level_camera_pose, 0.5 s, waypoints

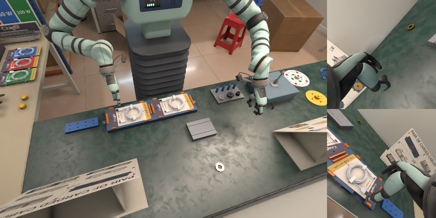R -195 596 497, 0 100 1, 29 1 -96, 48, tips 13 -2 105, 13 81 106, 5 37 62. L 414 616 452, 0 100 0, -29 0 96, 12, tips 14 -22 91, 14 -57 92, 5 -37 62. Base. Camera 723, 2 81 59, 100 -2 0
R451649374500600501529501404048t500500500i500500500m500500500 L603654363500600500471500596012t500500500i500500500m500500500 B500500500

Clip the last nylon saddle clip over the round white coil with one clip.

R447646373500600501528501404048t500501500i500499500m500500499 L604654363500600500471500596012
